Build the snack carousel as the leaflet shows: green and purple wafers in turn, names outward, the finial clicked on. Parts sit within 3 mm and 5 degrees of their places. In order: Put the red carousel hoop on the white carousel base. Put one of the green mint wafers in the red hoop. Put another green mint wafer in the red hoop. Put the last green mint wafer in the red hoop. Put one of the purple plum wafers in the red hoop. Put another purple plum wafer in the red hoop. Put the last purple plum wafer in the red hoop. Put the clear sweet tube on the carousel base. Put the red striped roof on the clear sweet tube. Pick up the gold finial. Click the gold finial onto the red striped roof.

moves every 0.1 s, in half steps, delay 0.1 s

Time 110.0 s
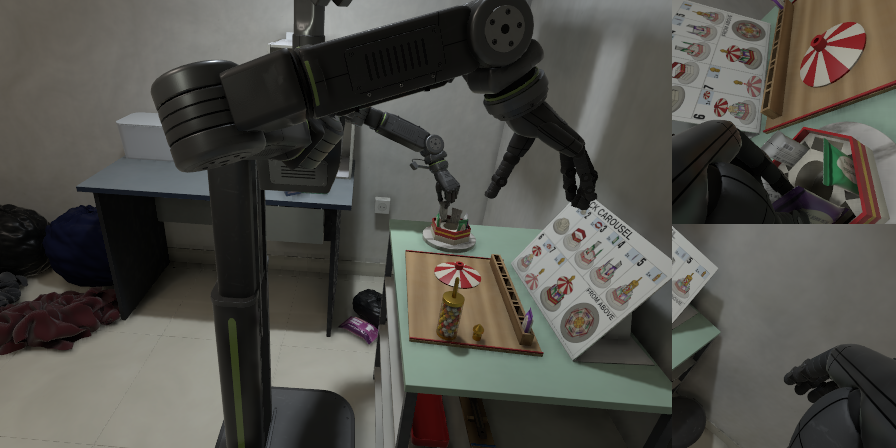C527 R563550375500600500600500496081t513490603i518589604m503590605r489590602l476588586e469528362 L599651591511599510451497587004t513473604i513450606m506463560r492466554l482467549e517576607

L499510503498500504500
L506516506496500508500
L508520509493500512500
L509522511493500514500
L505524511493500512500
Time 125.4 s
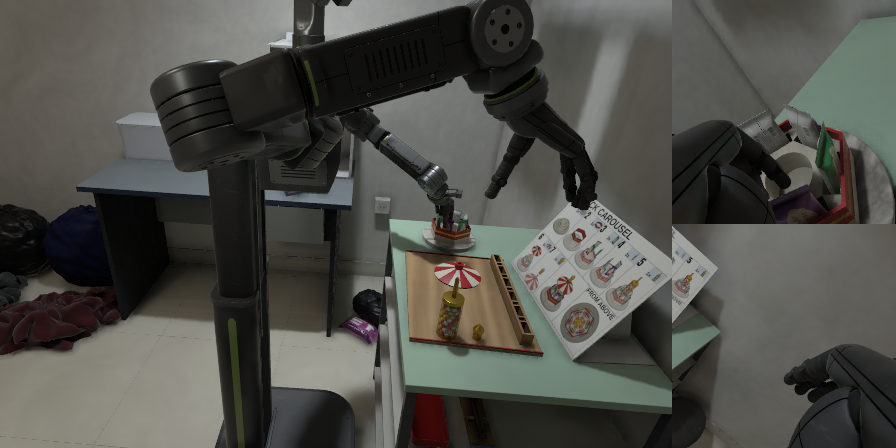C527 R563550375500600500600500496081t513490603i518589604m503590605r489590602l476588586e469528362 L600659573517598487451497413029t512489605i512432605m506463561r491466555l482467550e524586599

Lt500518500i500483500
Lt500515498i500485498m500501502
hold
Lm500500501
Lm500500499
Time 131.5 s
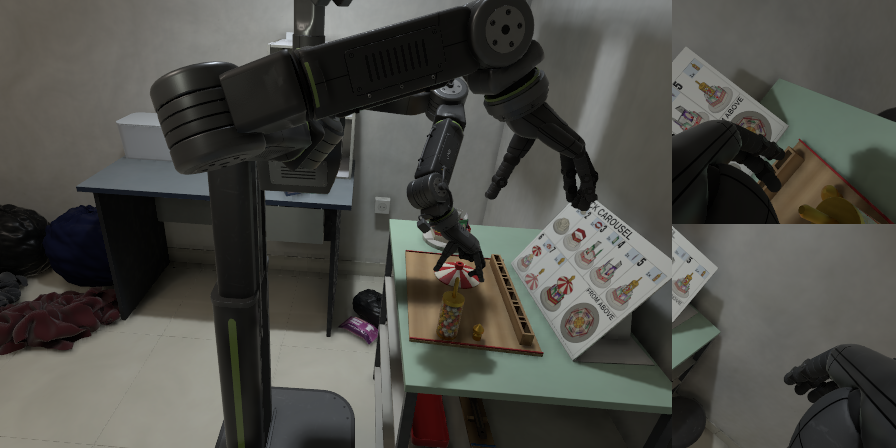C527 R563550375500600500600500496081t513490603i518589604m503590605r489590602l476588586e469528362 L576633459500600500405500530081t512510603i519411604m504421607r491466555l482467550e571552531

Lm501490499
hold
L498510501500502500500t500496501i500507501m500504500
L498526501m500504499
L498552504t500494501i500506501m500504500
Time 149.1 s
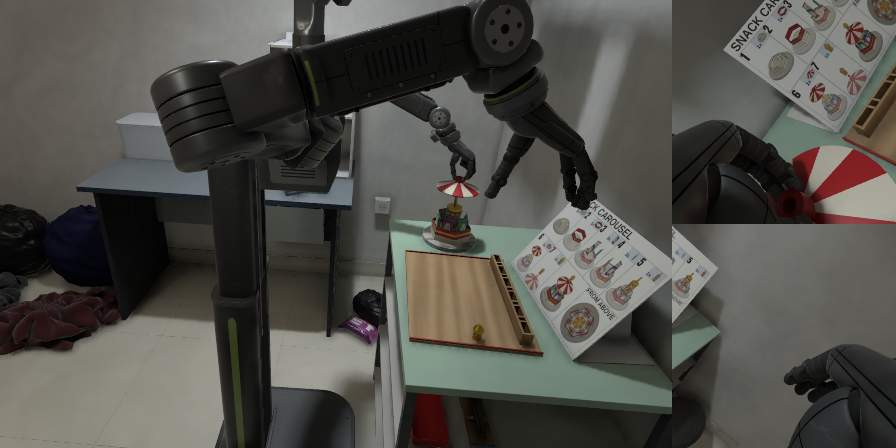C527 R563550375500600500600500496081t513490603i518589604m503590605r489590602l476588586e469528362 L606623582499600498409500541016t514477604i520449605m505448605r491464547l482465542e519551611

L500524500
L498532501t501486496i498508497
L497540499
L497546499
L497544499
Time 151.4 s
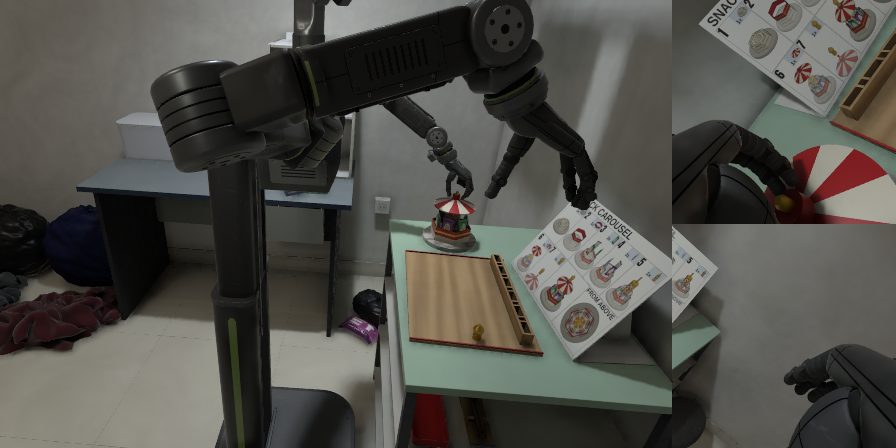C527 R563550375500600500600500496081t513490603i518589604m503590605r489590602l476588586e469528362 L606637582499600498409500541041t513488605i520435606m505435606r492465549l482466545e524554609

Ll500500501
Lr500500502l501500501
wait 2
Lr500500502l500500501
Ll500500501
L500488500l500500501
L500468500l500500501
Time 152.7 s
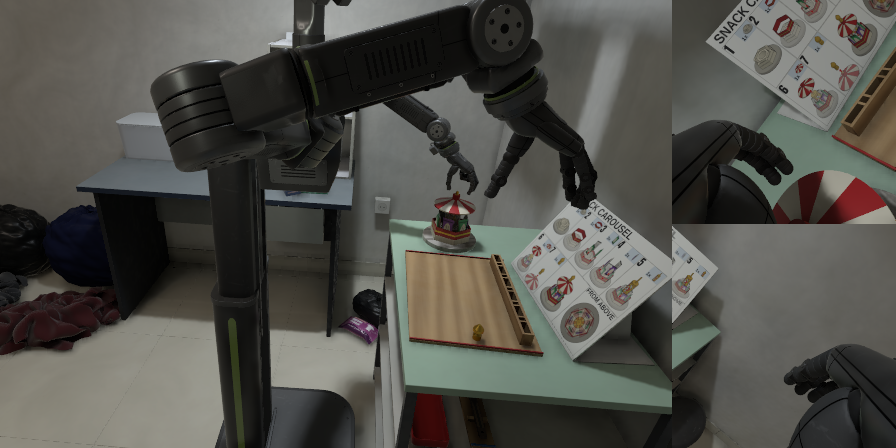C527 R563550375500600500600500496081t513490603i518589604m503590605r489590602l476588586e469528362 L605629574499600498408500539051t513492605i520429605m505429606r492466555l482467549e524552609

L485522368500488500500
L485530368499488498500
L483534370499488498500
L484536371499490498500e571538451
L484538371499490498500
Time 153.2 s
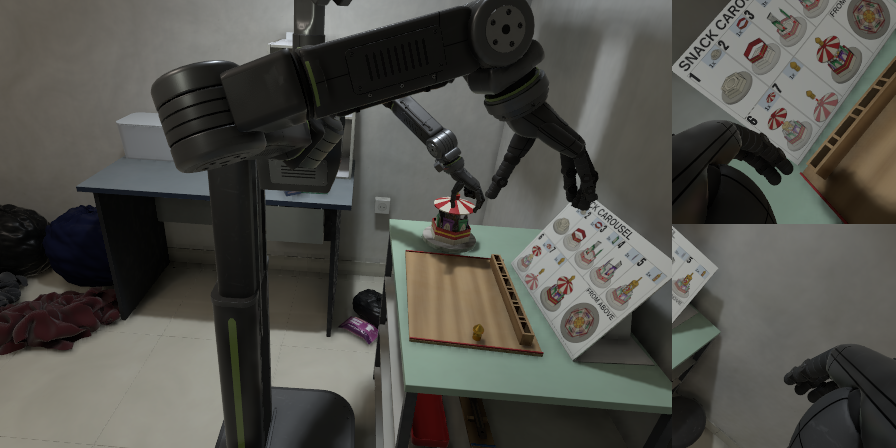C527 R563550375500600500600500496081t513490603i518589604m503590605r489590602l476588586e469528362 L602635545499600499405500531051t513492605i520429605m505429606r492466555l482467549e537558602

L486538370501490497500
L484538371500488500500
L484538371500488500500e570554413
L484540371500488500500e564556405
L485540373501490497500e559554396
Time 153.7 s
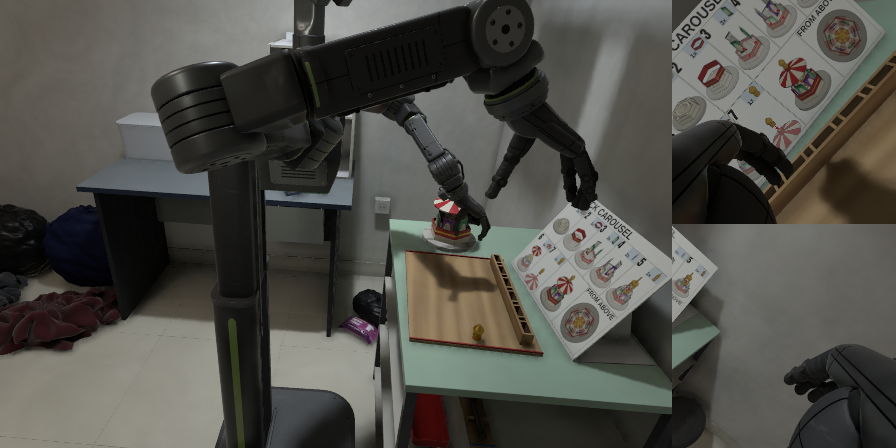C527 R563550375500600500600500496081t513490603i518589604m503590605r489590602l476588586e469528362 L600644517499600499403500523051t513492605i520429605m505429606r492466555l482467549e552569585

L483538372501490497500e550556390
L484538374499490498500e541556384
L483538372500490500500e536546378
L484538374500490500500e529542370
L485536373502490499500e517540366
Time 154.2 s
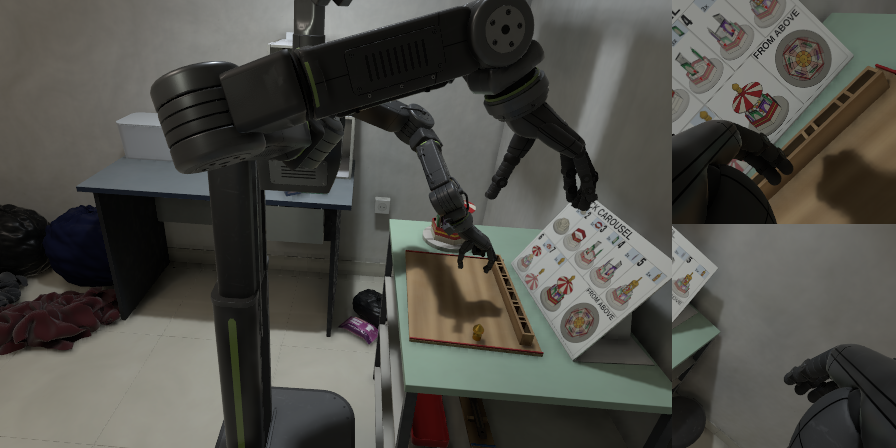C527 R563550375500600500600500496081t513490603i518589604m503590605r489590602l476588586e469528362 L597654486500600500401500514051t513492605i520429605m505429606r492466555l482467549e562580560

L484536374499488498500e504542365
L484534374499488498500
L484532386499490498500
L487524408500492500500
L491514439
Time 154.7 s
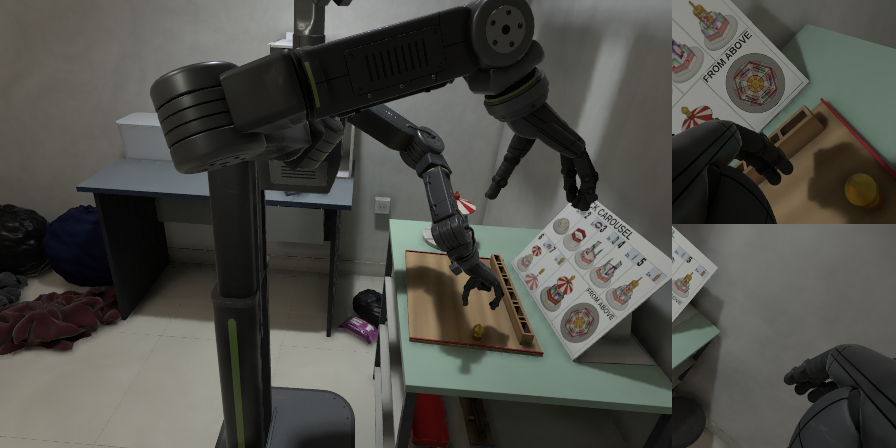C527 R563550375500600500600500496081t513490603i518589604m503590605r489590602l476588586e469528362 L594661462500600500400500507051t513492605i520429605m505429606r492466555l482467549e560589532

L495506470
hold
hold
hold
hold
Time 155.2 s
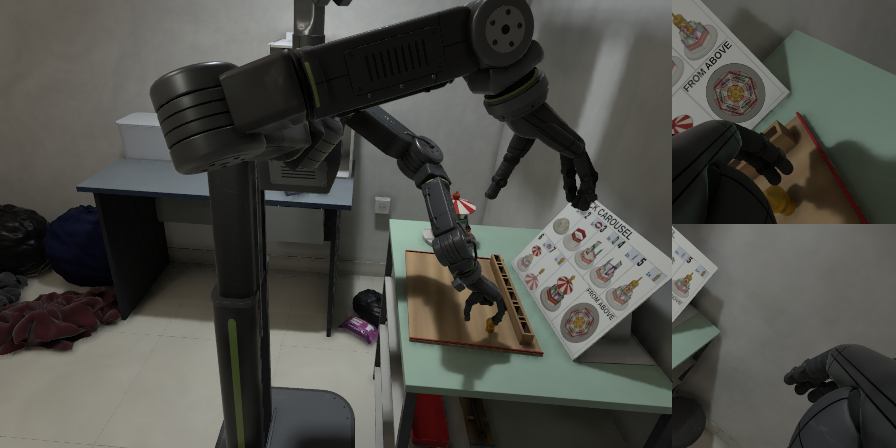C527 R563550375500600500600500496081t513490603i518589604m503590605r489590602l476588586e469528362 L593662456500600500400500505051t513492605i520429605m505429606r492466555l482467549e559590528

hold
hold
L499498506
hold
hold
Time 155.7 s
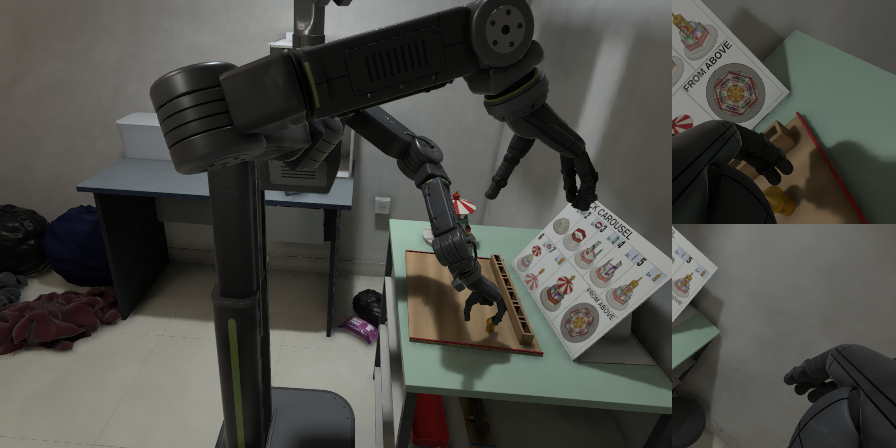C527 R563550375500600500600500496081t513490603i518589604m503590605r489590602l476588586e469528362 L593662456500600500400500506051t513492605i520429605m505429606r492466555l482467549e559590528

hold
hold
L507490507
L517480515
L537482531e515480519
L551490541e514480522
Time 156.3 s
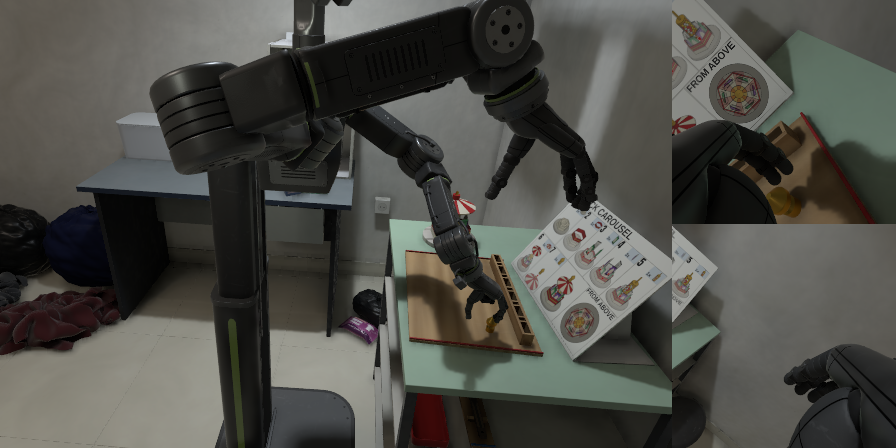C527 R563550375500600500600500496081t513490603i518589604m503590605r489590602l476588586e469528362 L595660458500600500400500506051t513492605i520429605m505429606r492466555l482467549e560588530

L550506539
L535514527
L518514517501500497500
hold
hold
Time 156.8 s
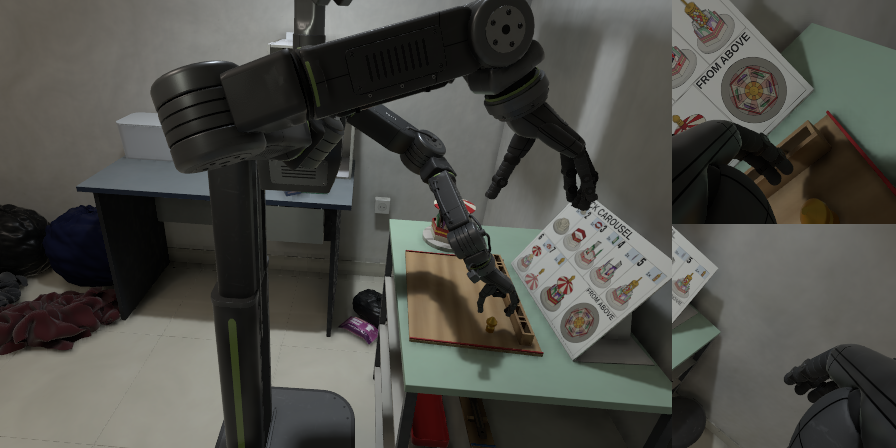C527 R563550375500600500600500496081t513490603i518589604m503590605r489590602l476588586e469528362 L604662464500600500400500506051t513492605i520429605m505429606r492466555l482467549e561587533

hold
hold
L498518501t500497500i500503500m500503500
L498538501t500495500i500505500m500505500
L497552499498498501500m500505500
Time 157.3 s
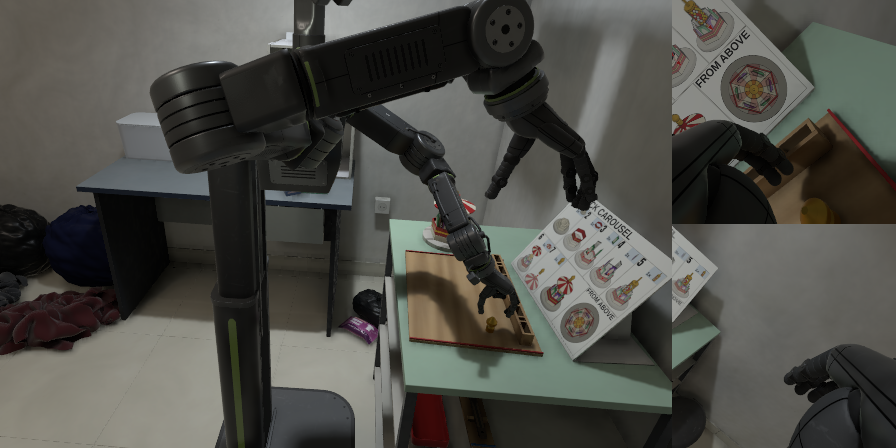C527 R563550375500600500600500496081t513490603i518589604m503590605r489590602l476588586e469528362 L604665464500600500400500505046t513490605i520431605m505431606r492466555l482467549e560589532

L497550499t499496500i500505500m500505500
L497534502t499496500i500505500m500506500
L498516504500500500500t500496500i500505500m500506500
Lt500496500i500505500m500506500
L498498501t500496500i500505500m500506500
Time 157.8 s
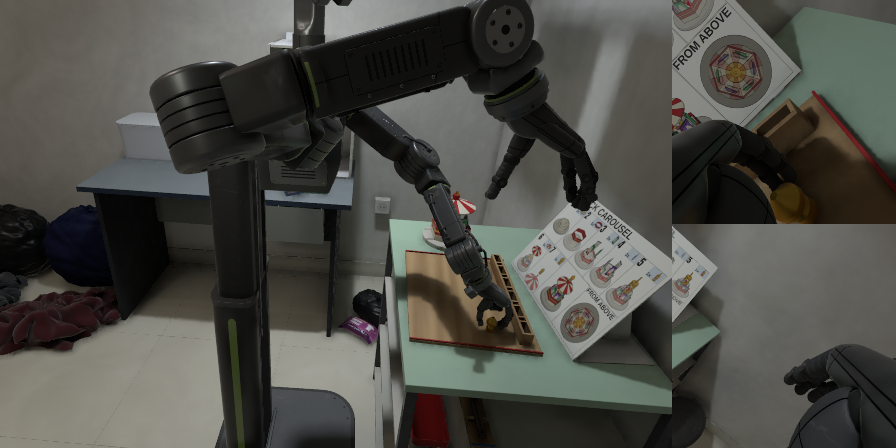C527 R563550375500600500600500496081t513490603i518589604m503590605r489590602l476588586e469528362 L604672464500600500400500505032t513484605i520439605m505440606r492466555l482467549e557593529

Lt500496500i500505500m500506500
Lt500496500i500505500m500506500
L498498501t500495500i500505500m500506500
Lt500495500i500505500m500506500
Lt500495500i500506500m500506500
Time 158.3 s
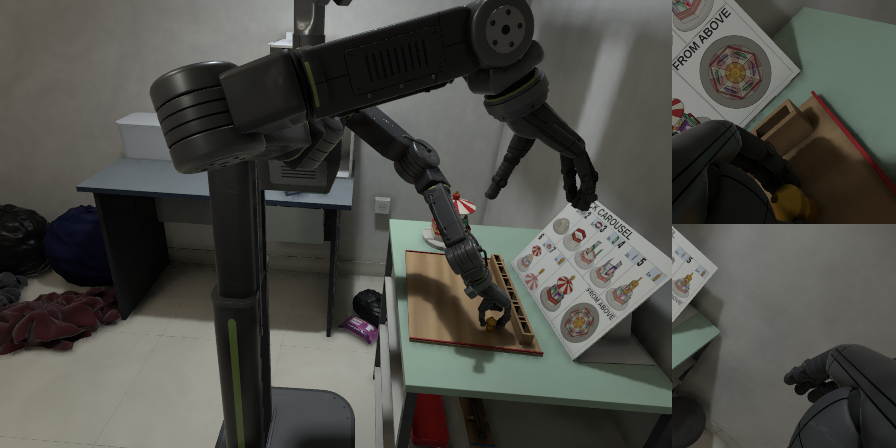C527 R563550375500600500600500496081t513490603i518589604m503590605r489590602l476588586e469528362 L604672464500600500400500505018t513478605i520447606m505449606r492466555l482467549e557593529

Lt500500499i500506500m500501499
Lt500499500i500503500m500502499
Lt501492498i499502499m500504498
Lt501485497i499504498m499507498r500500497l501500498
L498496504t501485496i499505498m499507497
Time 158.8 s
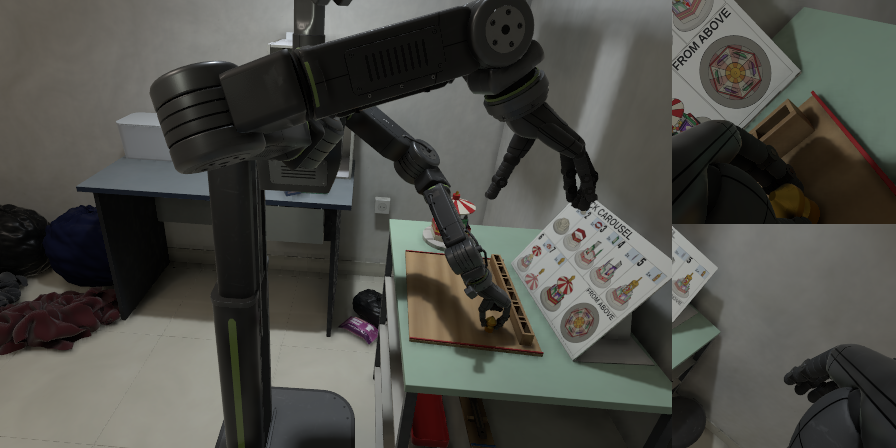C527 R563550375500600500600500496081t513490603i518589604m503590605r489590602l476588586e469528362 L604672464500600500400500505012t513476604i520450606m505452605r492466555l482467549e557593529

L498484516i499506498m499508497
L499470532i499507497r500500498l500500498e518480538
L501458567m500508496r500500498e524470575
L500456598t501487496m500508496r500500498l500500498e522464605
L500452623t501486496i499507498r500500498l500499498e515460624
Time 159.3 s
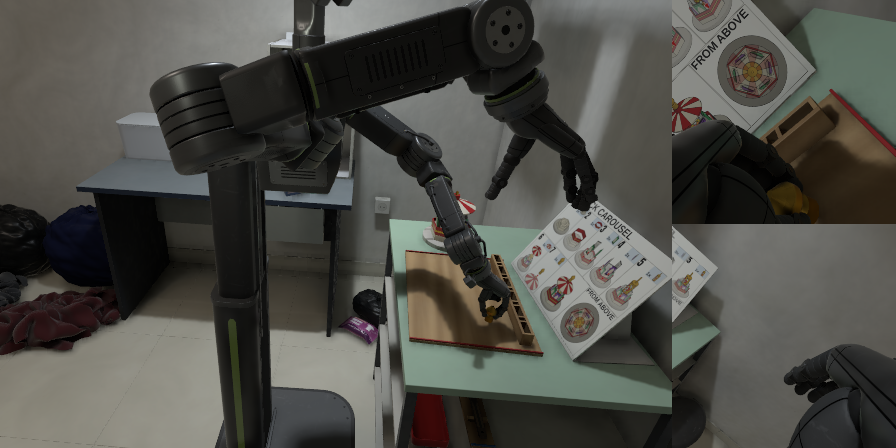C527 R563550375500600500600500496081t513490603i518589604m503590605r489590602l476588586e469528362 L604666473500600500400500505010t513474604i520450605m505452606r492466551l482467546e561588540

L500448630r500500498e506456628
L500446630t500486496m500509496r500500498l500499498e496452625
L500444627e486452620
L500444627e478448615
L500442627r500499499l500499499e470444614
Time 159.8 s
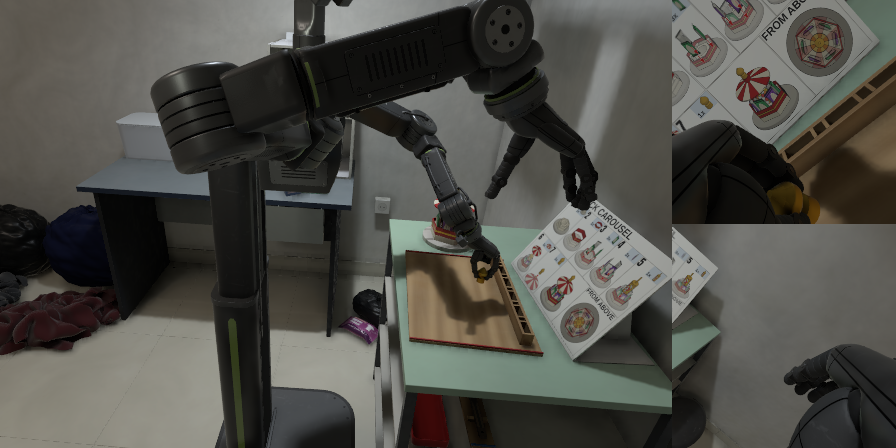C527 R563550375500600500600500496081t513490603i518589604m503590605r489590602l476588586e469528362 L604654500500600500400500505011t513474604i520450605m506452606r492466549l482466543e560578567

L499444628e462442609
L499442628e453444603
L501442629e444444600
L500442627m499509495r500499499e438444591
L500442627e430446587
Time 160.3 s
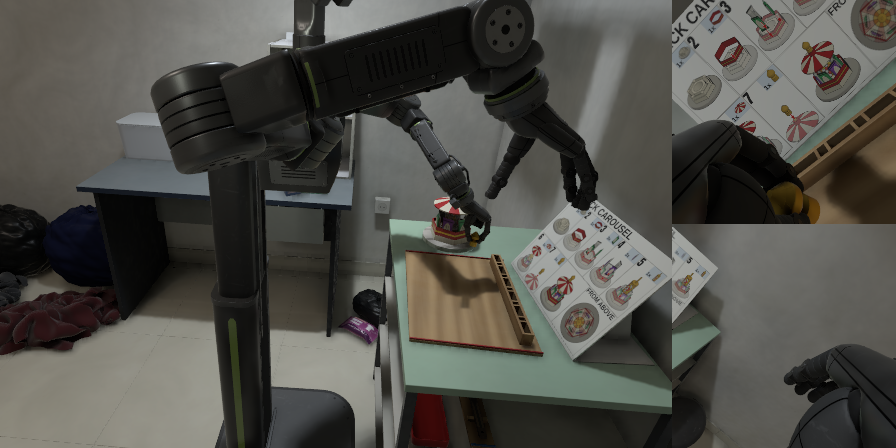C527 R563550375500600500600500496081t513490603i518589604m503590605r489590602l476588586e469528362 L605642527500600500400500505011t513474604i520450605m506452606r492465548l482465543e549566590

L500444627e428450576
L500444627e424452570
L500446627
L500450627
L500454630
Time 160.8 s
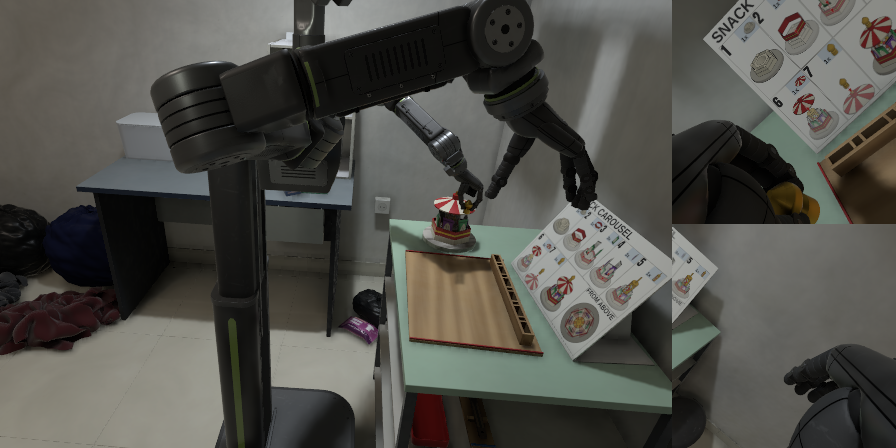C527 R563550375500600500600500496081t513490603i518589604m503590605r489590602l476588586e469528362 L605630554500600500400500505010t513474604i520450605m506452606r492464547l482465543e532556605

L501462631
L500472630
L501486610
L501496585
L500500550
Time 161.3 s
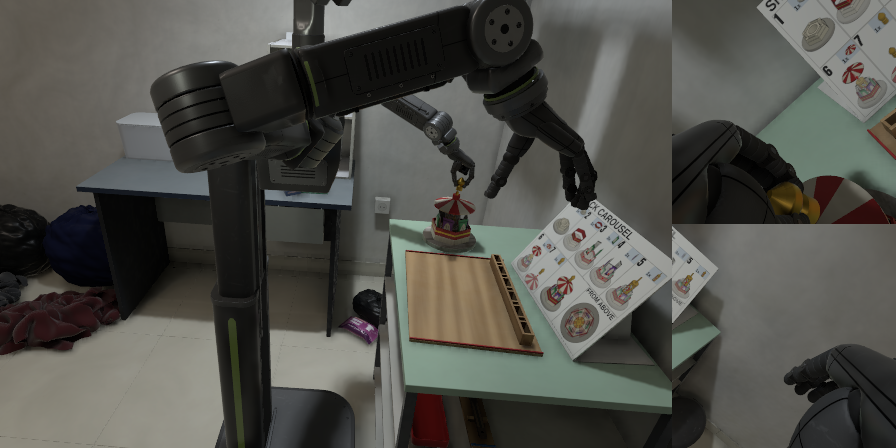C527 R563550375500600500600500496081t513490603i518589604m503590605r489590602l476588586e469528362 L605625580500600499400500505010t513474604i520450605m506452606r492464547l482465543e519553611

hold
hold
Lt502487496m499510495
hold
hold
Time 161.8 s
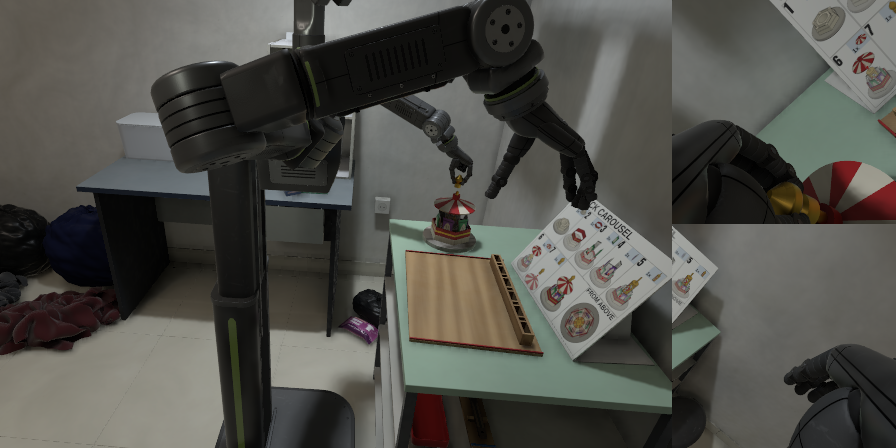C527 R563550375500600500600500496081t513490603i518589604m503590605r489590602l476588586e469528362 L605625583500600500400500505010t513474604i520450605m506452606r492464547l482465543e518553612

hold
hold
L498500497
hold
hold
hold
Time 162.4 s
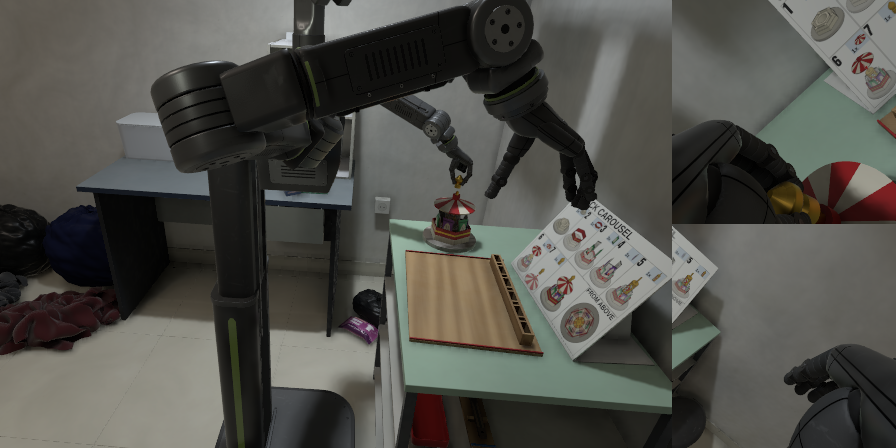C527 R563550375500600500600500496081t513490603i518589604m503590605r489590602l476588586e469528362 L605625582500600500400500505010t513474604i520450605m506452606r492464547l482465543e518553612

hold
L499498503508500490500
L501500504517500482500
L501510504515500483500
L498520501
L498522501
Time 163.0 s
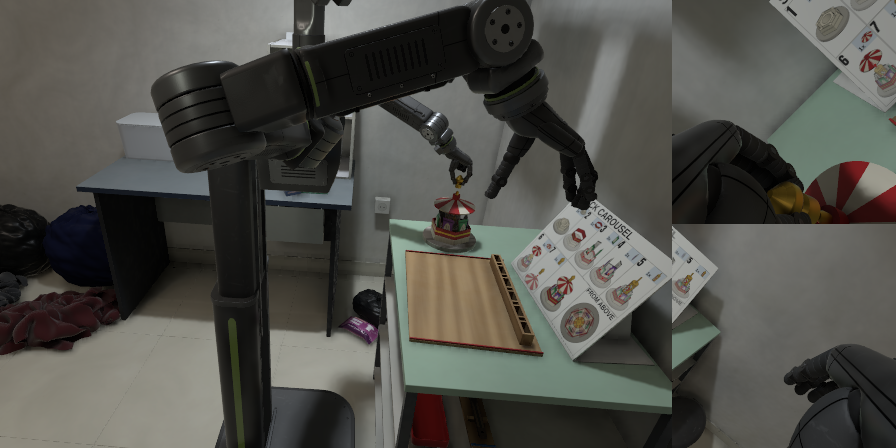C527 R563550375500600500600500496081t513490603i518589604m503590605r489590602l476588586e469528362 L606626583508599507400507505010t514474604i520450605m506452606r492464547l482465543e518554612

L498520501
L498518501t500487496m499511494
L497516499
L497514499
L498510501
